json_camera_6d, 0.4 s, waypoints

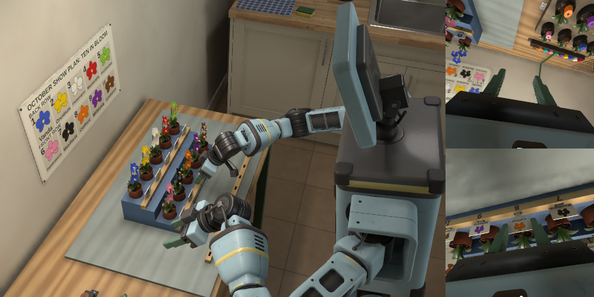R -86 99 1721, -50 54 68, -29 64 -72, 46. L -132 225 1235, -74 37 56, -22 64 -73, 59. Base. Camera 2124, 2 -75 -66
{"right": {"position": [-0.086, 0.099, 1.721], "rotation": [0.816, 0.555, 0.162, -0.290, 0.635, -0.716], "gripper": 0.046}, "left": {"position": [-0.132, 0.225, 1.235], "rotation": [0.630, 0.669, 0.395, -0.224, 0.644, -0.731], "gripper": 0.059}, "base": [0.000, 0.000, 0.000]}

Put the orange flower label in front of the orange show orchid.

{"right": {"position": [-0.087, 0.109, 1.729], "rotation": [0.815, 0.556, 0.162, -0.290, 0.635, -0.716], "gripper": 0.044}, "left": {"position": [-0.132, 0.225, 1.235], "rotation": [0.630, 0.669, 0.396, -0.224, 0.644, -0.731], "gripper": 0.059}, "base": [0.000, 0.000, 0.000]}
